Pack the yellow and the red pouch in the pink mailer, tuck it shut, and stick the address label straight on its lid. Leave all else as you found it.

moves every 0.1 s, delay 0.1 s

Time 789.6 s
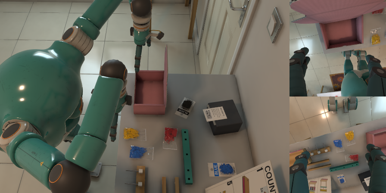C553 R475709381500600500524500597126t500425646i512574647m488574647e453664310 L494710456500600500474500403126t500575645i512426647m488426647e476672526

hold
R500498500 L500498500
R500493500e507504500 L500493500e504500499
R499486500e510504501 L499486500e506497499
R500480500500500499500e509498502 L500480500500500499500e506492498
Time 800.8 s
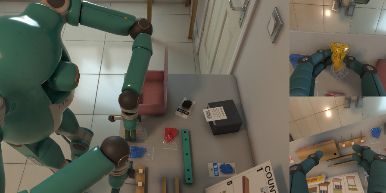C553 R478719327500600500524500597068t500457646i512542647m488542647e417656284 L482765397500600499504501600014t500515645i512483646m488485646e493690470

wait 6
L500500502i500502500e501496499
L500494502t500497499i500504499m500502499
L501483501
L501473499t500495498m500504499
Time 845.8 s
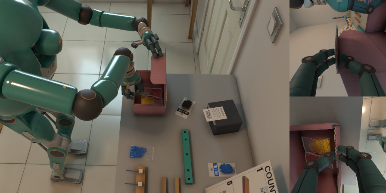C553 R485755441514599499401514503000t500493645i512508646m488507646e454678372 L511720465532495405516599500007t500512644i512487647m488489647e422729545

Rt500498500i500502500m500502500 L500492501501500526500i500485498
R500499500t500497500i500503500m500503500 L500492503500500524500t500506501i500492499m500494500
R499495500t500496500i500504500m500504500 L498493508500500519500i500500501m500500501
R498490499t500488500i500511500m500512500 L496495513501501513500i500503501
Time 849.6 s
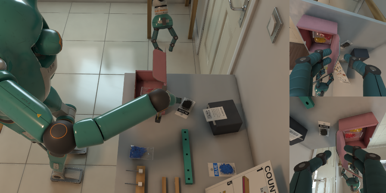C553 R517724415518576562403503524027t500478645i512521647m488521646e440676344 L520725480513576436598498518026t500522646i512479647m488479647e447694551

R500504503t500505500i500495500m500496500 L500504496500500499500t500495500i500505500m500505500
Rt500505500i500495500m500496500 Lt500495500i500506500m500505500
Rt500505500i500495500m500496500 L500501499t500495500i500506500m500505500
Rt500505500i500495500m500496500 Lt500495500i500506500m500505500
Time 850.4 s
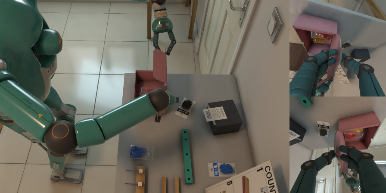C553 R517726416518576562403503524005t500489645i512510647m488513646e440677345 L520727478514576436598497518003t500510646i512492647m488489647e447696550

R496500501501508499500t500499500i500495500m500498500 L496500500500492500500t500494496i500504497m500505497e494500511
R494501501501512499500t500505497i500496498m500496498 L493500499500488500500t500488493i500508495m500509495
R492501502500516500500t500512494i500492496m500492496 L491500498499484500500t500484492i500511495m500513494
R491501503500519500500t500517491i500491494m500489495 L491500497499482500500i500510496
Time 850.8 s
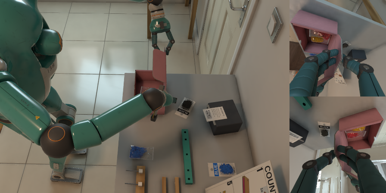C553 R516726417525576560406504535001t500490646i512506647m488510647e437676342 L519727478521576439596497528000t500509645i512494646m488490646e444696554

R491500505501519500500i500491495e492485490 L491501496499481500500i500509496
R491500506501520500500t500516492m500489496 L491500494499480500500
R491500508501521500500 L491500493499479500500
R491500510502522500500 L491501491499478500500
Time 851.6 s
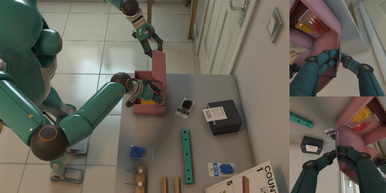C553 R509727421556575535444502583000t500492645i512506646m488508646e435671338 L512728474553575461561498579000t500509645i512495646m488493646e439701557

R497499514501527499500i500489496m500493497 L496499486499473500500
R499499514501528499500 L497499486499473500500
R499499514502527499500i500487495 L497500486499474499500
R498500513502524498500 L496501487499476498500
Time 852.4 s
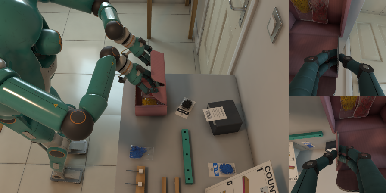C553 R506727428572569493511498599000t500492645i512508647m488506645e447683359 L508728466572570502496501600000t500509645i512494646m488494645e446710534

R486510503499500484500i500486493m500495497 L487510498500500484500
R487511502499499483500e496516501 L487511499500501483500
R488512501498499483500 L487513499500501484500
R489513501498499483500 L488514499501501484500
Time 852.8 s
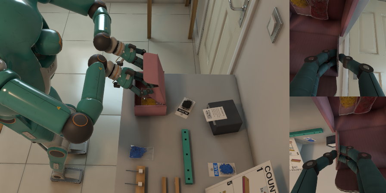C553 R501731429585551491512496599000t500492645i512508647m488506645e446690360 L503731466586551503494504600000t500509645i512493646m488494645e440717537

R490513501498499483500 L489515500501501483500
R491514501498499483500 L490516500501502483500i500512495m500507497
R491514501498499484500 L491516500501501484500
R492514501498499485500 L493516500501501485500
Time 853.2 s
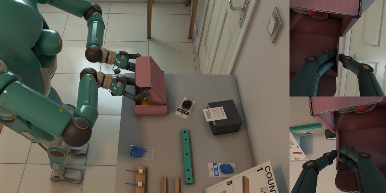C553 R497736429595529491511495599000t500492645i512508647m488506645e443699361 L499736466596529502496506600000t500509645i512493646m488494645e433723540

R494512500498499486500 L494514500501501487500
R496509500499500490500 L496512500501501490500
R498506500499500494500m500496498 L498508499501501494500
R499503501499500496500 L499505499501500497500
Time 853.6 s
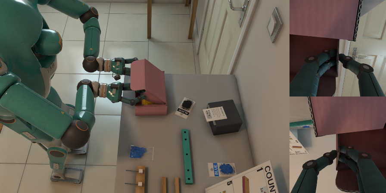C553 R494740429599510492508494599000t500492645i512508647m488506645e440706364 L496741467600510501498506600000t500509645i512494646m488494645e429727540

hold
L500503499
hold
Lt500486493i500511495m500506497
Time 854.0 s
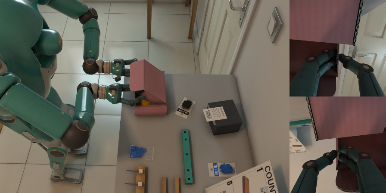C553 R493741429599507492508494599000t500492645i512508647m488506645e440707364 L496741467600506501498506600000t500509645i512494646m488494645e428728540

Lt500494497i500505498m500502499
Lt500501500i500499500m500499500
Lt500502500i500498500m500498500
Lt500502500i500497500m500497500
Lt500503500i500496500m500495500
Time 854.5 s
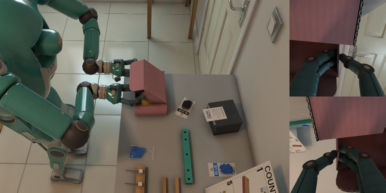C553 R493741429599507492508494599000t500492645i512508647m488507645e440708364 L496741467600507501499506600001t500511645i512492646m488493645e428728540

Lt500507499i500491500m500491500
Lt500507499m500492501
Lt500506499i500493500m500494501
Lt500503500
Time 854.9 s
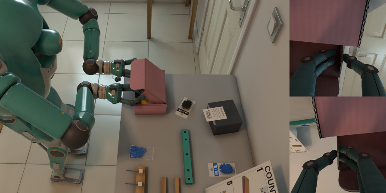C553 R494741429599507492508494599000t500492645i512507646m488507645e440708364 L496742467600507501498506600017t500520645i512486646m488486646e428728540

hold
R501501500499500500500 L499500500m500499500
L497500500t500498500
L491500500
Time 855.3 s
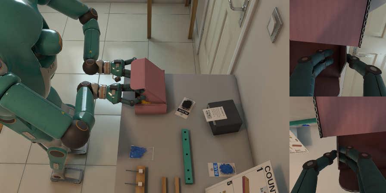C553 R494741429599507492508494600000t500492645i512507646m488507645e440707364 L496742467600507501498505600024t500524645i512482646m488483646e428728540

R500500500 L485499500t500496499
L482498505
L481498511501501501500t500499499i500496500m500496500e493498514
L485499522502502502500t500509499i500488500m500487500e493491526
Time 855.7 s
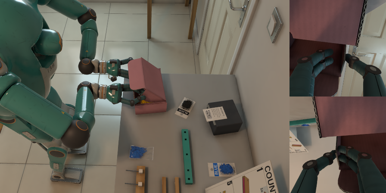C553 R494741429599507492508495600000t500492645i512507646m488508645e440707364 L490741467600507501499505600023t500523645i512482646m488483646e425729541

L490498533503504503500t500519500i500480500m500480500e492483538
L497495536506507507500t500521500i500479500m500478500e496472546
L503490533509511510500m500485500e501459548
L508483523512514513500t500507500i500491499e509446544
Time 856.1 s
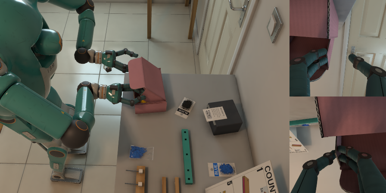C553 R494741429599507493508495600000t500492645i512506646m488509645e440707364 L486741479599513495505500600055t500537645i512464647m488465647e423722556

L510479513515517517500
L512476508517520519500i500504500
L512475505517521519500i500505500
L511476504516520519500
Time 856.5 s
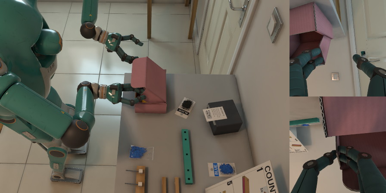C553 R494741429599507492508495600000t500493645i512507646m488509645e440707365 L489733486589538477532483593071t500544645i512454646m488458646e428695573

L510478503515519519500i500502500
L509481501515518518500
L508483496515518518500
L507486490516519519500
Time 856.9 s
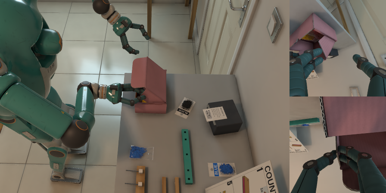C553 R494741429599507492508495600000t500493645i512507646m488509645e440707365 L493723487567566466562475574069t500544645i512457646m488457646e432666576

L506488484516520519500
L505490479517520520500
L504493477517520520500
L503494473516520519500
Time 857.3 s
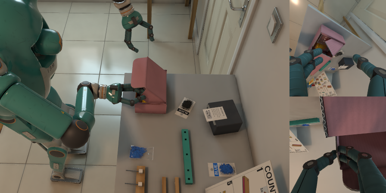C553 R494741429599507492508495600000t500493645i512507646m488509645e440707365 L496719481537588470586480548069t500544645i512457646m488457646e442653565

L502498469514519517500
L501501463513517515500
L500504458511514512500
L500507455509511510500e519505435
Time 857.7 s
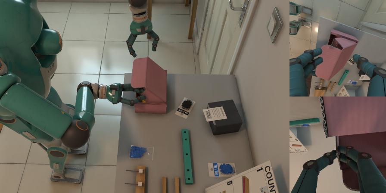C553 R494741429599507492508495600000t500493645i512507646m488509645e440707365 L496718468506599485598496519069t500544645i512457646m488457646e455651542

L500508456508509509500e513506436
L500507463507508507500
L500506474505506505500
L500503485503503502500
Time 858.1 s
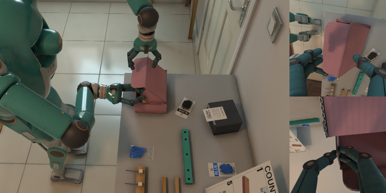C553 R494741429599507492508495600000t500493645i512507646m488509645e440707365 L495721450491600498600509504069t500544645i512457646m488457646e461654515

L500501493
L501500498500500500500
L501500500
hold
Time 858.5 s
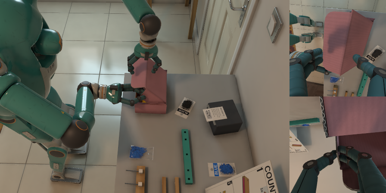C553 R494741429599507492508495600000t500493645i512507646m488509645e440707365 L495721446489599501599511502069t500544645i512457646m488457646e461656508

hold
L501502501
Rt500511495i500490496m500495499 L502505503499501500500
Rt500504499i500497499m500498500 L503508505499503500500
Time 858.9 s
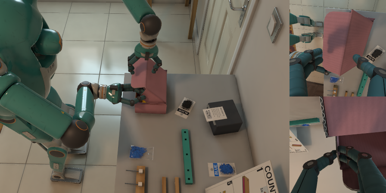C553 R494741429599507492508495600000t500493645i512507646m488509645e440707365 L495722446489599501599511501069t500544645i512457646m488457646e462656508

Rt500499500i500501500m500501500 L504510506500504499500
Rt500498500i500502500m500502500 L505510506500504499500
R499500500t500497499i500503499m500503499 L504509505499503500500
R495500500t500496500i500504500m500504500e502499501 L503506503499502500500
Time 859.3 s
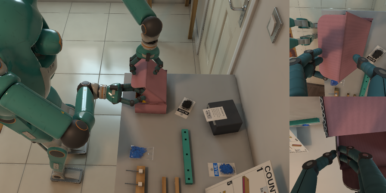C553 R494741429599507492508495600002t500491645i512509646m488511646e440707365 L497726449490599501599510496069t500544645i512457646m488457646e462658510

R490500500t500489500i500510500m500509500e500501501 L501503502
R484499501m500507501e494509498 L500501501
R480498500i500507501m500505501e487515495
R481499497e484517491
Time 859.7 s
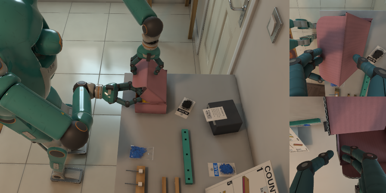C553 R488741429599507492508495600020t500481645i512517646m488518646e439709364 L498727449490599500599510494070t500544645i512457646m488457646e462659511

R486499493m500502500e484513489
R491501490i500501500m500501500e486509487 L500502500
R496500487e488504486 L501502500
R498501486e489502485 L501505500
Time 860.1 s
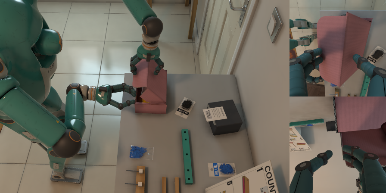C553 R483740426599507492508495600023t500479645i512519647m488520646e433714360 L498727449490599500599510494070t500544645i512457646m488457646e462659511

R499500486500500500500e490500486 L501507500500500501500
R499501486 L501511500
R499500486 L502513500500500501500
R498501486 L503516499500500500500
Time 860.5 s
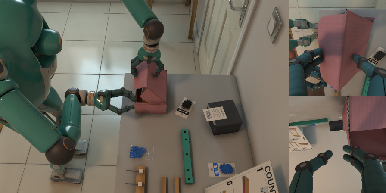C553 R483741420599507492508495600024t500479645i512520647m488520646e428714353 L498731449488599500599512495070t500544645i512457646m488457646e462661510

R498501485498499500500 L503517499500500498500i500500501m500500501
R499501485493496501500 L502518500500500496500e500504500
R501500485487493502500 L503518500500500495500t500500501e500503501
R502498485479488503500 L503516500500500496500t500498501i500501500m500501500
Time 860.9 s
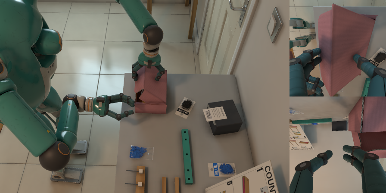C553 R482741413600507496504502600024t500479645i512520647m488520646e426710347 L499737449492600500600508494073t500544645i512454647m488454647e462664509

R503498485472484505500 L503515501500500497500t500495501i500504500m500504500
R506495486469483505500e503451475 L503511501500500497500t500494500i500506499m500505499
R507494487467482505500e503448478 L503511501500500498500m500507499
R508494487467481505500e499447480 L502509501m500506499
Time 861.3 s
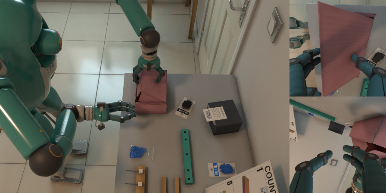C553 R483740408598516514480542589024t500479645i512520647m488520646e426694336 L501741449499600499600501494067t500539645i512455647m488454647e462665510

R508494487467481506500e496448484 L501508501i500504500m500504500
R509492487467482506500e494448488 Lt500502501i500503500m500503500
R509493488466482506500e494451492 L501505501500500501500t500503501i500502500m500502500
R509494488466481505500e495453497 Lt500504501i500502500m500501500
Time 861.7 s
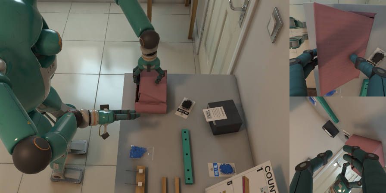C553 R486737402589534528456575549024t500479645i512520647m488520646e425672329 L501742449500600499600500494064t500537644i512455646m488455647e462666511

R508494489467481505500e497455501 Lt500504501i500501500
R508493489470483505500 Lt500505501m500501500
R507495491473485505500e499469505 Li500501500m500501500
R506496494480489504500e500479505 L500504501
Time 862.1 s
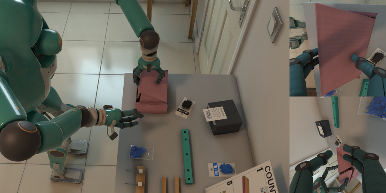C553 R489735398578555530444582497024t500479645i512520647m488520646e423653329 L501742449500600499600500494069t500539644i512454646m488453647e462666511

R504498496487493502500e501488504
R502499498494497501500e500495501 Lt500503501
R501500499498499501500 Lm500502500
hold
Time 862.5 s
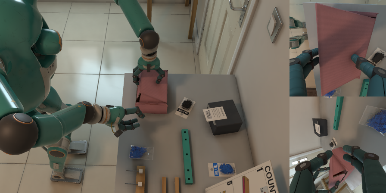C553 R490734396574562528442579479024t500479645i512520647m488520646e423647331 L501742449500600499600500494070t500540644i512453646m488453647e462666511

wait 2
Lt500501501i500504500m500503500
R501501500 Lm500504500
hold
R501501500
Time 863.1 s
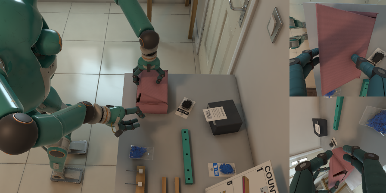C553 R490734396574562528442579479024t500479645i512520647m488520646e423647331 L501742449500600499600500494070t500540645i512453646m488453647e462666511

hold
Lm500503500
hold
L501504501501500502500
L502505501
L502505500
L503506500500500502500
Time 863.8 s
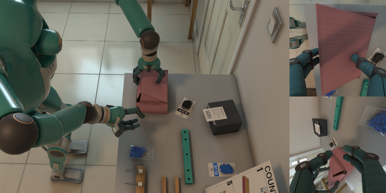C553 R490734396574562528442579479024t500479645i512520647m488520646e423647331 L501742449500600500600500494070t500540645i512453646m488452647e462666510

L503508500i500503500
L501509500500500500500
L500509500500501498500t500502501
L499507500500501498500
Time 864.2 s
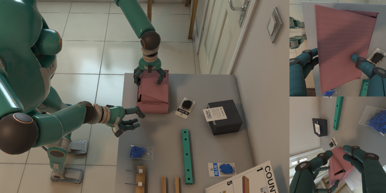C553 R490734396574562528442579479024t500479645i512520647m488520646e423647331 L502743449501600499600499494070t500540645i512453646m488452647e462666510

L499506501
L500505501500500501500i500504500
Lt500500501m500503500
hold
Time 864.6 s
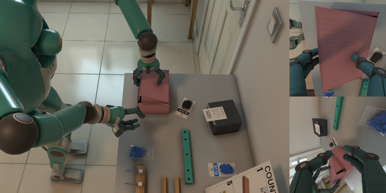C553 R490734396574562528442579479024t500479645i512520647m488520646e423647331 L502744448504600499600496494071t500541645i512453646m488453647e462666511

hold
L499505500t500501500
Lt500505500i500501500m500501500
L497507500t500509500i500498500m500498500
L496507500t500510500i500497500m500497500
L495507500501499503500t500509500
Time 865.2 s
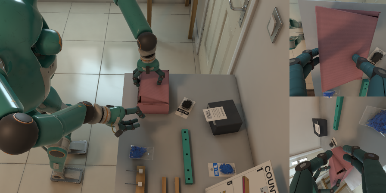C553 R490734396574562528442579479024t500479645i512520647m488520646e423647331 L501744448504600499600496494073t500543645i512453646m488453647e462666511

L496506500501499504500t500508500
L496506500500500505500
L498505501500500505500t500505501
L499506501500500505500t500504501
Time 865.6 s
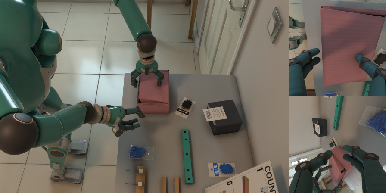C553 R490734396574562528442579479024t500479645i512520647m488520646e423647331 L499746448501600500600499495083t500551645i512451647m488451647e462668511

L499506501500500505500
L499506500501500504500
L500506500501500503500t500502500
L500505501500500503500t500501500
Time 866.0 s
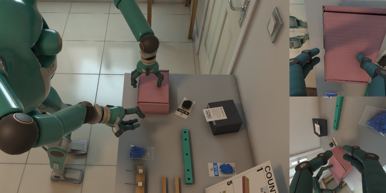C553 R490734396574562528442579479024t500479645i512520647m488520646e423647331 L499747448496600500600504495085t500553646i512451646m488450647e462669509

L499505501
Lt500499500
Lt500499500
hold
Lt500498500
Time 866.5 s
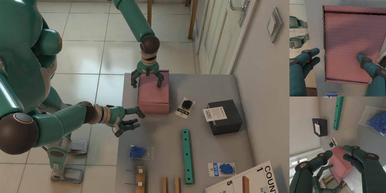C553 R490735396574562528442579479024t500479645i512520647m488520646e423647331 L499747448495600500600505495085t500553645i512451646m488450647e462670509

R502500500t500497500i500503500m500503500 L499504501
R508501502500501499500 L499500501
R517502505500502498500m500503500 L498494501t500497501
R529503509500504498500 L499485500500499502500
R540503512501506497500 L500478500499497502500t500495500i500504500m500504500e500486502
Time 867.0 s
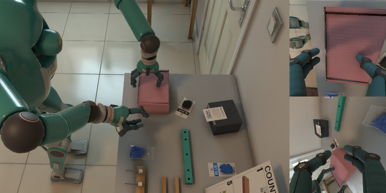C553 R495735397575560526443580480029t500476645i512522647m488522646e426648332 L498745448494600500600506495084t500551646i512451646m488450647e462669509

R549504514501507497500 L503478502498492503500t500489500i500512500m500512500
R554505515501508496500 L507481504497486505500t500489500i500512500m500512500
R556506516501508496500 L512486505495478507500i500512500m500512500
R555509515500508496500e529516538 L515491506493473508500t500495500i500512500m500512500
